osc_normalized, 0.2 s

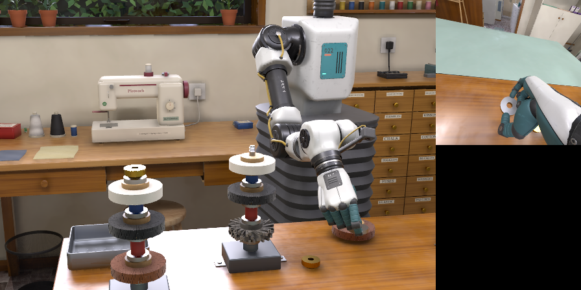R 672 -267 80, 19 36 -91, 88 -48 0, 21, tips 17 22 107, 17 71 107, 7 45 63, -10 42 56, -22 42 51. Base. Camera 1610 -899 551, -92 31 -25, 32 95 0

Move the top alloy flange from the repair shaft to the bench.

[0.011, 0.029, -0.240, 0.000, 0.000, 0.000, 0.88, 0.000, 0.000, 0.000, 0.000, 0.000, 0.000, 0.000, 0.000, 0.000, 0.000, 0.000, 0.000, 0.000, 0.000, 0.000, 0.000, 0.000, 0.000]
